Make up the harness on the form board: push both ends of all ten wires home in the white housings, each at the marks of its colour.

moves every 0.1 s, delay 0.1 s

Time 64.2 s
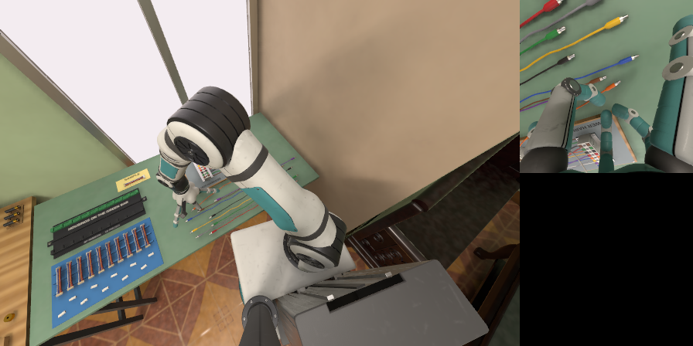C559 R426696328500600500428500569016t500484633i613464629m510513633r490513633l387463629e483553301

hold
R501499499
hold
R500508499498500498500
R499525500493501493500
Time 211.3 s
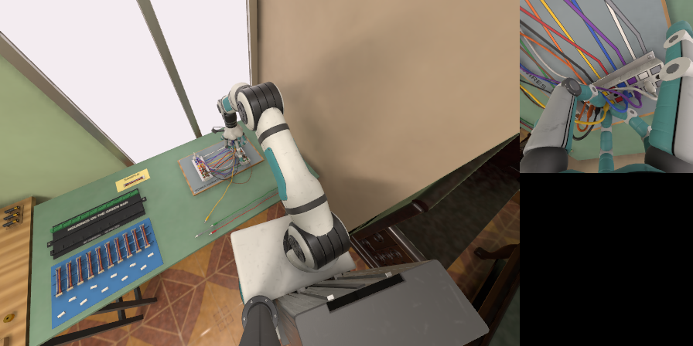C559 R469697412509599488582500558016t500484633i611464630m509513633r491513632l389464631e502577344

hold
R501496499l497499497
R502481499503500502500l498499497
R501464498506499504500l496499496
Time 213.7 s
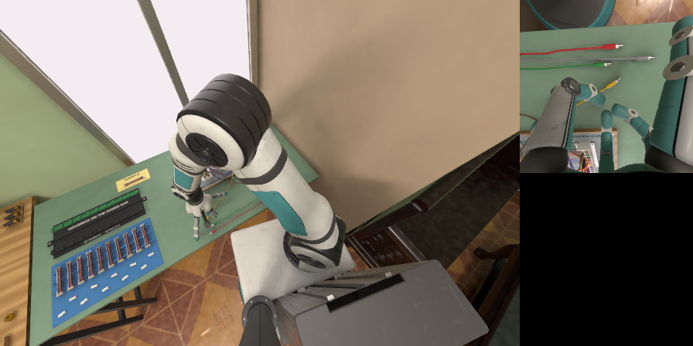C559 R442696316500600501409500540016t500484633i613464629m509513633r491513632l389464631e490546295

R501499500
hold
R500502500
R500517500
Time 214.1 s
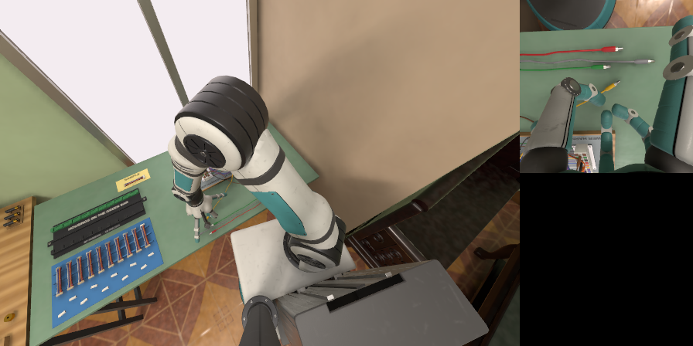C559 R441697316500600500409500540016t500484633i613464629m509513633r491513632l389464631e489546295

R500533499
R500533499500499500500
R500523500
R501511500
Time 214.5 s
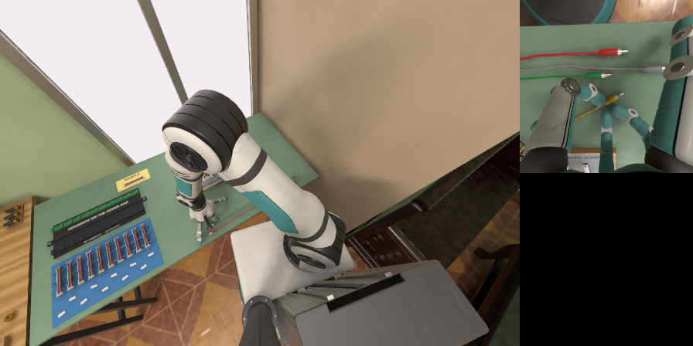C559 R441709316500600500408500540016t500484633i613464629m509513633r491513632l389464631e481554299

hold
Rr500500501
Rt500501501m499499501r500499501l498499498
Rt500504501m497496501r502496501
Rt500505500
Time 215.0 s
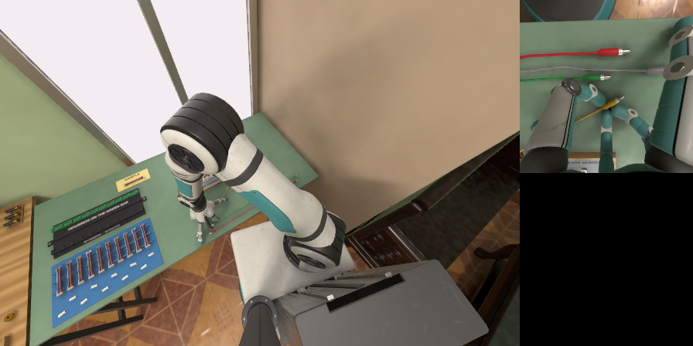C559 R441710316500600500408500540013t500486632i613464629m508511633r491512633l389464631e480555299

Rt500505500m497496500r503496500
Rt500505500m497496500r503496500
Rt500499500m501500500r503496500
Rm500501500r502498500
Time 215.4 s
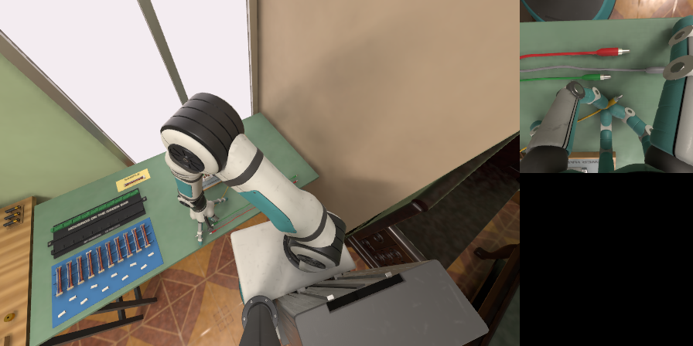C559 R440710316500600500408500540005t500490633i613464629m507509633r493508633l389464631e480554299

Rt500504498i499500501m498497498r502498498l499499499
Rt500506497i497501503m496496497r503497497l502500501
Rt500507497i495501505r503497497l504501503
Rt500504498i494502505m497497498r502498498l504502504
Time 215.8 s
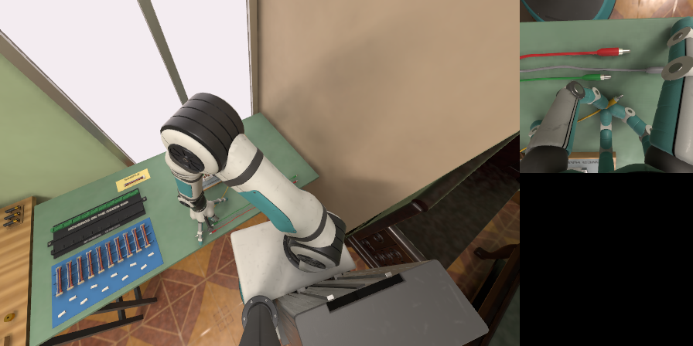C559 R441710316500600500408500540004t500491633i610464631m507509633r494508633l391464633e480555299

Ri494502505l506502505
Ri496501503
R502499500500501500500i495502504l503501502
R502484501500503500500
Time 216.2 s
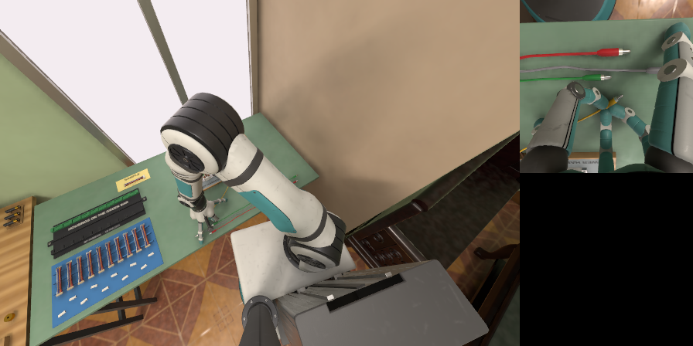C559 R441710316500600500408500540004t500491633i607465634m507509633r493508633l393466635e480554299

R502469503500506499500t500504497i495502504l504501503
R502471511499518497500i497501502l504501503
R502483519498531495500
R501493522497537494500
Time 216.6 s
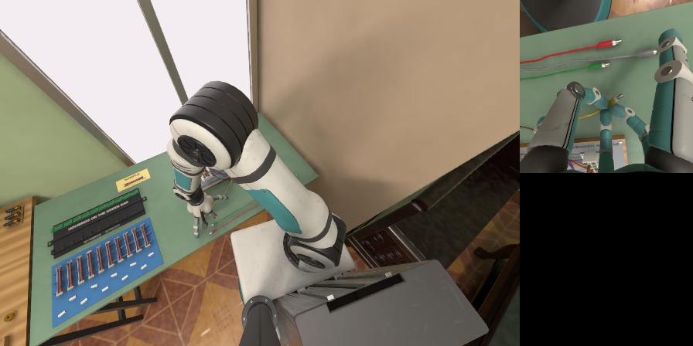C559 R441699321504600498422504563004t500491633i602467638m507509633r493508633l398467638e486549299

R501498523497538494500
R502500523496538494500
R503500523495537495500
R503499523495537497500
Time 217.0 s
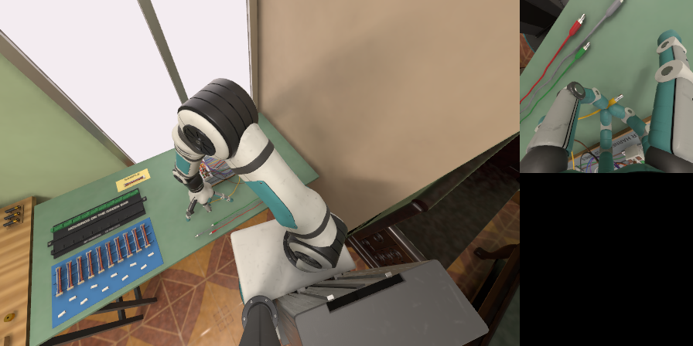C559 R442699330509599488470515594004t500491633i602467638m507509633r493508633l399467638e486554307

R503499522495537497500
R503500522494538498500
R503500523494538499500
R503500523494537500500
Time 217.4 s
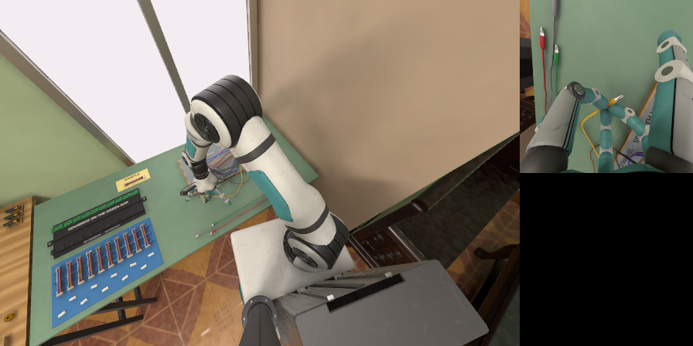C559 R443699340502597475527523593004t500491633i602467638m507509633r493508633l399467639e488557316

R504500522494537501500
R504500522494538502500
R502500523495536503500
R497505523497524502500
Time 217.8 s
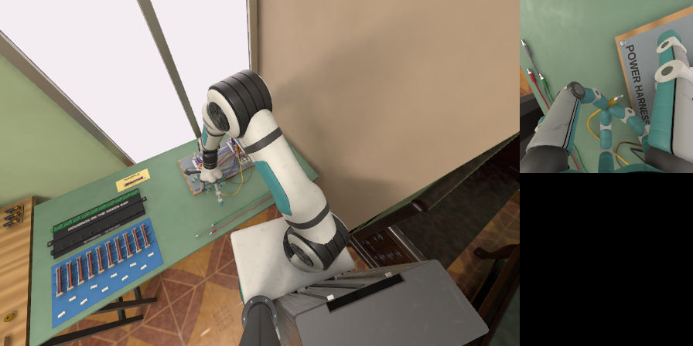C559 R443700350484594470571532562004t500491633i602467638m507509633r493508633l399467639e493559323

R493509521498511501500
R494507513499504501500
hold
hold
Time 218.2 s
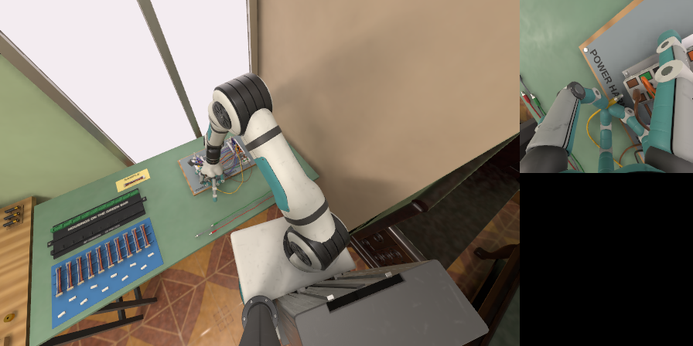C559 R440703356479593470577534554004t500491633i602467638m507509633r493508633l399467639e493563327

hold
hold
R500500505
R498501509
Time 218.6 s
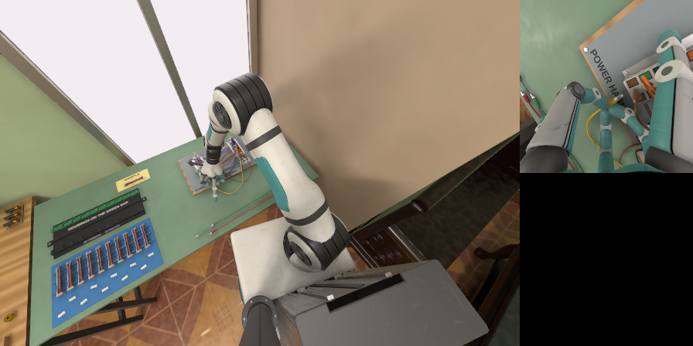C559 R440703357479593471577534554004t500491633i602467638m507509633r493508633l399467639e493563328

R497498506
R497494502
R497492501
R498493502
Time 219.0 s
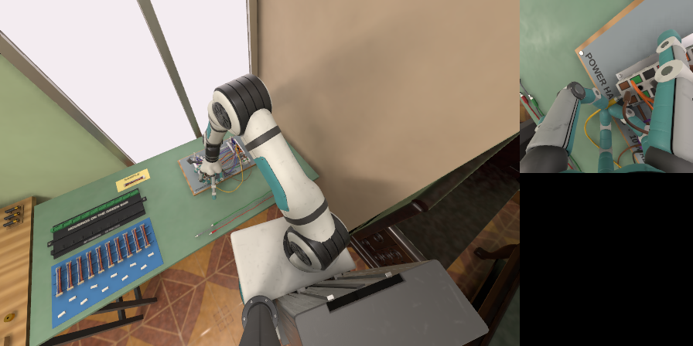C559 R438702359480593471577534554005t500491633i602467638m506510634r493508633l399467639e492563328

R498493503
R499493503
R499493504i498500501m498494495r504497497l501500500
R499494505t500505496i496501502l502501501
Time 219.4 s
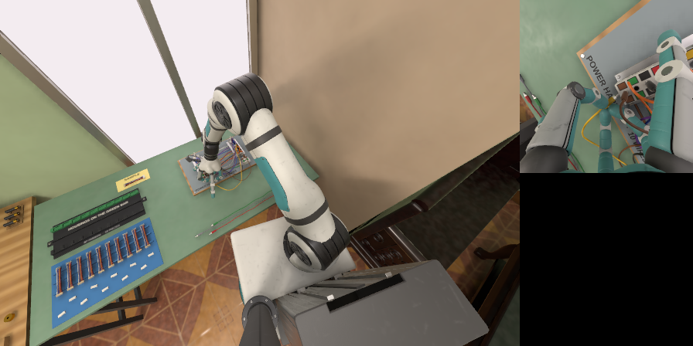C559 R438699360479593471577534554005t500491633i601467638m506510634r493508632l399467639e493563328

R499495505t500506495i495501503m497494495l503501502
R500495504i495502503m496496496r505496496l506502503
R500496504t500505496i495502503m497497498r504497497l507502504
R499496505i494502503l506502503
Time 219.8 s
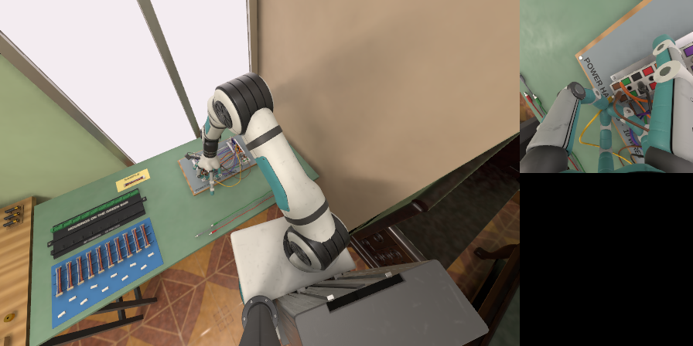C559 R437698362479593471577534554003t500491633i595469642m506506631r493508633l405469642e493563328

R499497505i495502503l505502503
R499498504i496501502r504496496
R500499503l503501501
R500497503
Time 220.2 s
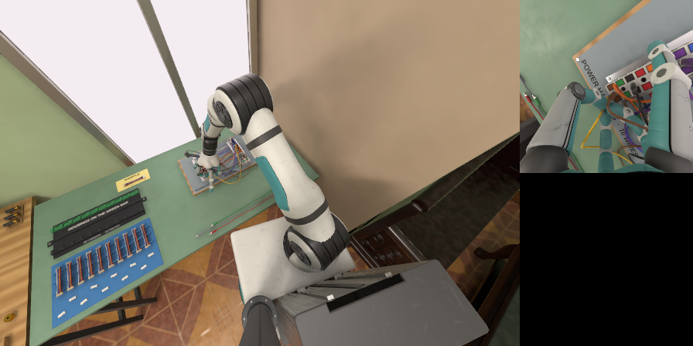C559 R436697364479593470577534554003t500491633i590471644m506506632r493508633l410471645e493564329

R502485498502500498500
R505472493504500497500
R506463489506500496500
R505461491506500494500
